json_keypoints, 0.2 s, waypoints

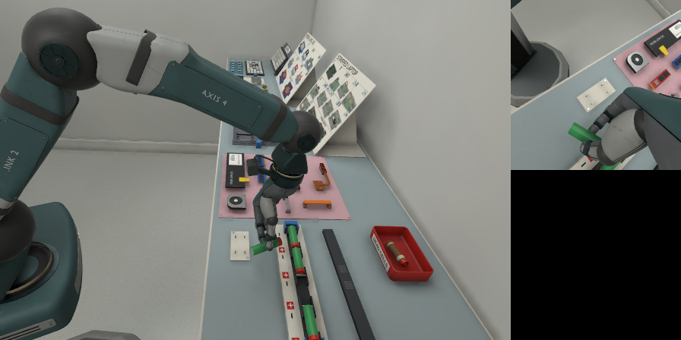R 504 -149 87, -23 -56 -79, 7 81 -59, 5, tips 15 32 124, 16 60 125, 6 45 64. Base. Camera 256 -519 555, 41 73 -55, 89 -45 7
{"arm": {"points": [531.8, -82.2, 182.3, 502.8, -159.6, 94.4, 504.6, -139.4, 79.6], "thumb": [15.0, 32.0, 124.0], "index": [15.6, 59.6, 125.3], "middle": [6.5, 44.5, 63.8]}, "base": [0.0, 0.0, 0.000]}

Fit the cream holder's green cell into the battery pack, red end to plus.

{"arm": {"points": [553.7, -126.9, 186.6, 506.9, -186.0, 92.7, 520.0, -175.6, 81.7], "thumb": [16.2, 44.9, 120.0], "index": [17.4, 46.9, 120.5], "middle": [6.4, 44.5, 63.7]}}
